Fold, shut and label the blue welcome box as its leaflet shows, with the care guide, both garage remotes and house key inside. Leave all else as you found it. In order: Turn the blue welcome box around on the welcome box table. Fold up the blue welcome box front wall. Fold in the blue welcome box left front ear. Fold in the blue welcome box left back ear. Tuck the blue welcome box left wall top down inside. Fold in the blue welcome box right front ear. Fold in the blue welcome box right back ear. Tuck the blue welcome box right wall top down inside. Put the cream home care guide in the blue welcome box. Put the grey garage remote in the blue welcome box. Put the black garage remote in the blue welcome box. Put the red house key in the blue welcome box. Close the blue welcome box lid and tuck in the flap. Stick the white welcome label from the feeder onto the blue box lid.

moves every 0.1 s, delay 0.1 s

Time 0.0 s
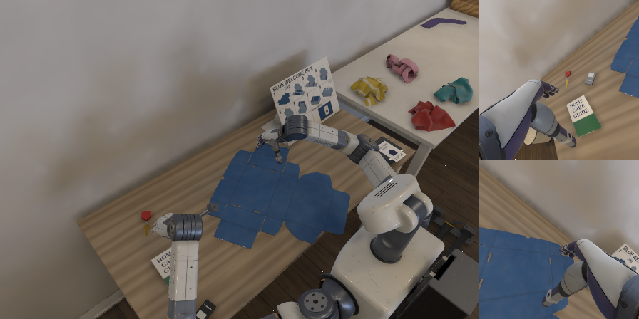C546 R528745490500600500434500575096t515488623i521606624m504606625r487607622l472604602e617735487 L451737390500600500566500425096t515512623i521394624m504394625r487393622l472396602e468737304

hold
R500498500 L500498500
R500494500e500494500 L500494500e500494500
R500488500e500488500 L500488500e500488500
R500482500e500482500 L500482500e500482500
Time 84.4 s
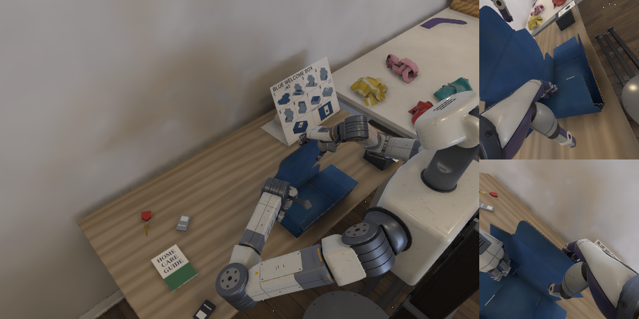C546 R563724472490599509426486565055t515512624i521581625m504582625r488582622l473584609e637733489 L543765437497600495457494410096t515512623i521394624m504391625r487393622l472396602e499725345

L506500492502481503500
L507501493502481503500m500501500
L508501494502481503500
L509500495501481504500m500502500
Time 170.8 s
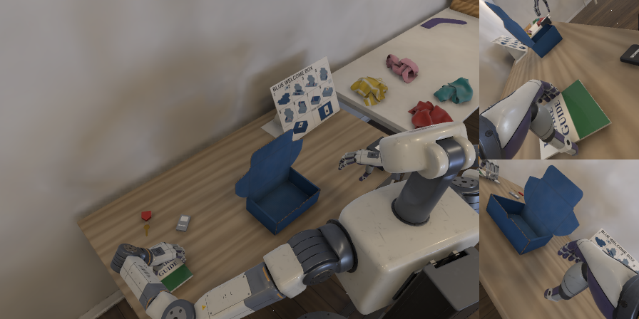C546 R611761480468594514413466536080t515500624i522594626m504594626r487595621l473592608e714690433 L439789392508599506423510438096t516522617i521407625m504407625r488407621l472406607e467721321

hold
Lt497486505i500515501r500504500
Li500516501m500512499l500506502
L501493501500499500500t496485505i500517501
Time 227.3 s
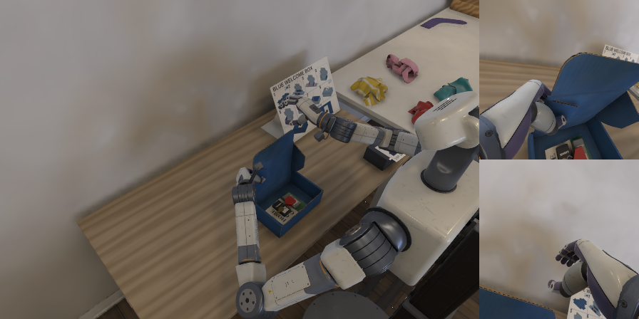C546 R536699493436558550465420548045t515517624i521577625m504577625r488577621l472579609e637730491 L518751466564559550566492425004t514471623i520452625m505451624r487451621l473449608e512742344

R465508467515505501500e458508479
R476519476510504501500e476510482
R487517488505502501500 Lt498472489i499515492m500507495r502507497
R496508496
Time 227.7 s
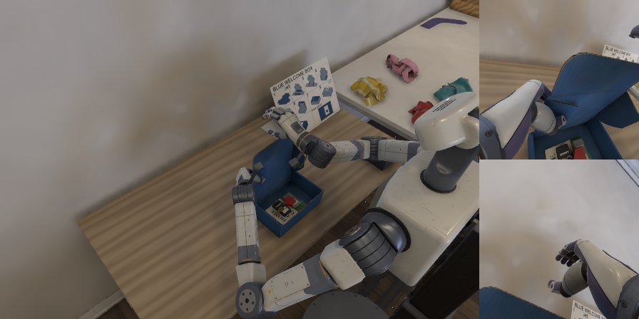C546 R523703481440547565468411534045t515517624i521577625m504577625r488577621l472579609e625734484 L518751466564559550566492425004t514471623i520452625m505451624r487451621l473449608e512742344

hold
Li498514493m501507496
hold
hold
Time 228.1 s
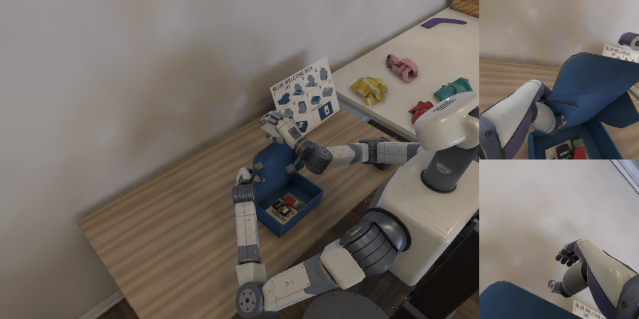C546 R522704481439546565469411534045t515517624i521577625m504577625r488577621l472579609e625734484 L518751466564559550566492425004t514471623i522452625m505451624r487452621l473449608e512742344

hold
R499500502 Li497513494
hold
hold
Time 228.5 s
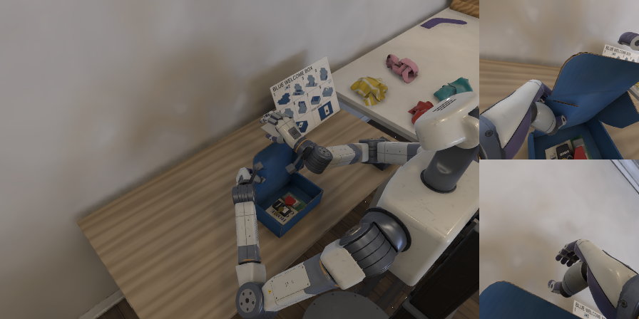C546 R522704481439546565469411534045t515517624i521577625m504577625r488577621l472579609e625734484 L518751466564559550566492425004t514471623i525452625m505451624r488452621l473449608e512742344

R500500500 Li495511495r502507496
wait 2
R501507499 Li496513494r501506497
R502513498501499500500
R503514496 Lt499472489i497515493
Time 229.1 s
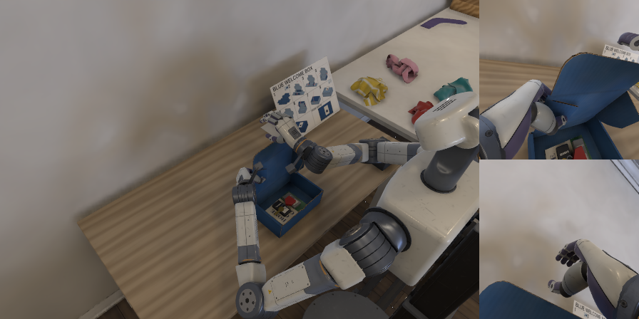C546 R523706481439546565469411534045t515517624i521577625m504577625r488577621l472579609e627735483 L518751466564559550566492425005t513471623i520452625m505451624r489451621l473449608e512742344

R505511495 Li501517492
R506509493
R508509491 Li498515493
R511511488t500493501e506506497
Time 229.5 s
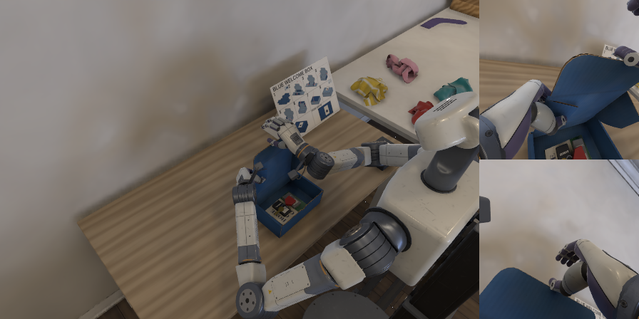C546 R525709478438545565469411532038t515523624i521577625m504577625r488577621l472579609e629738482 L519751466564559550566492425004t513471623i520452625m505451624r489451621l473449608e512742344

R513515486t500490501e508507496
R514520485t500486501e510510494 Li498512494
R514526485t500481502e512513492
R511531488499500498500t500475502e513513492
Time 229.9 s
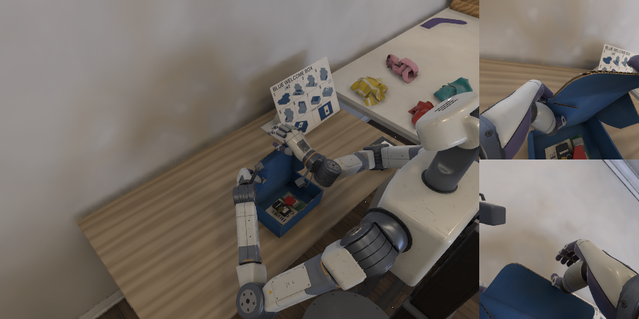C546 R531712471438544565469410532029t515533622i521577625m504577625r488577621l472579609e632741480 L519751466564559550566492425005t513472623i520453625m505452624r489451621l473449608e512742344

R506533494497501496500t500472502e511511492 L498502501499500499500t501472490i501516493
R499525500491501491500t500476500e501506494 Lt501474490i501519491m500509495r500507496
R495515504485501486500e490501495
R493508504482500482500e483497496 L500501500i499516492
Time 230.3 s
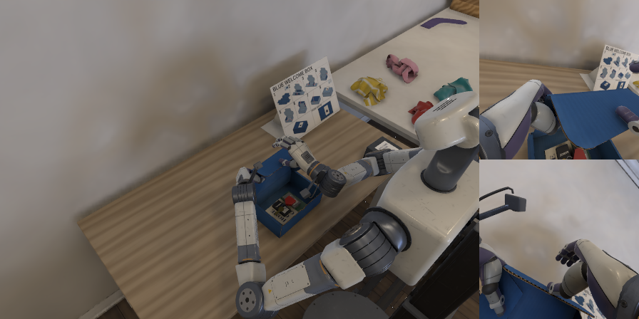C546 R534723469443556560462417541052t515510624i521577625m504577625r488577621l472579609e633744478 L518751466564559549566491425004t514471624i521452625m505451624r488451621l473449608e512742344

R493508505480500481500t501494500e479495495 Lt500472489i498513494r502507496
R492509505480500481500t501496501e477494495 Lt500471489i498511495m499507496
R492509505480500481500t502498501e476493495
R492508505481500481500t502499501e476491494 Li497510496m500506497r500505497
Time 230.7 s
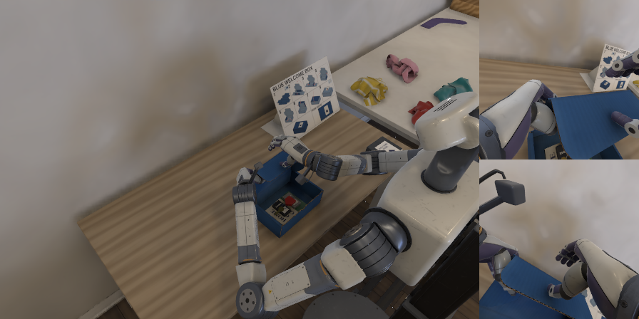C546 R532727470462583540443445561052t514510624i521577625m504577625r488577621l472579609e623741476 L519751466564559549566491425004t513472624i523454624m504452623r489452620l473449608e512742344

R492509505480500481500t503499500e475490493 Lt501470489m501504498r500504498
R492509504480500482500t503500500e477487497
R492510504481500482500t503500500e479480505 Li499512495m500506497r501506497
R492510504481500482500t503501500e482473512
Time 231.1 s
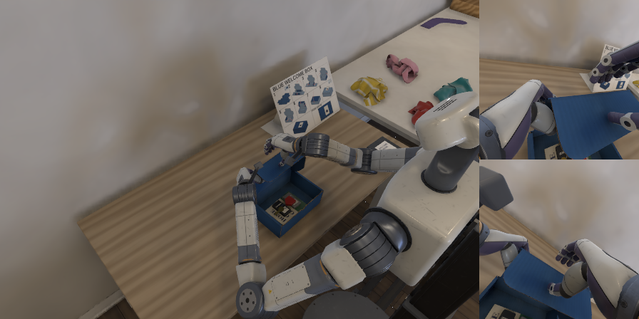C546 R530731470487598513432481571050t515512625i521577625m504577625r488577621l472579609e613735475 L519751466564559549566491425005t513472624i520453624m504452624r488451621l473449608e512742344

R493511504481500482500t502502500e484471513
R494511503480500482500t502503500e485472512
R495511502481500482500e486473510
R496512501481500482500t503504500e487473508
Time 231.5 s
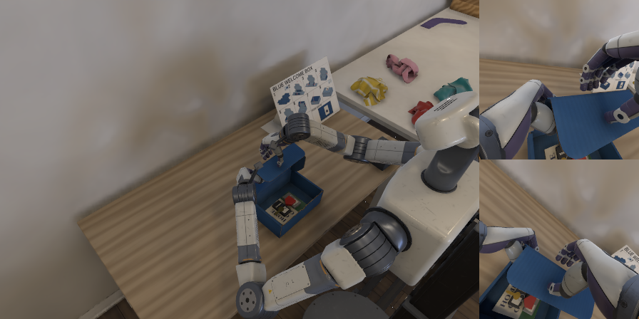C546 R529735471514598485432520571049t515513624i521577625m504577625r488577621l472579609e607723480 L519751466564559549566491425005t513472624i520453624m504452624r488452621l473449608e512742344

R496511501482500483500t503504500e488474506
R497507501488501490500t503505500e492484503
R498504500
R499502499500500500500t503506500
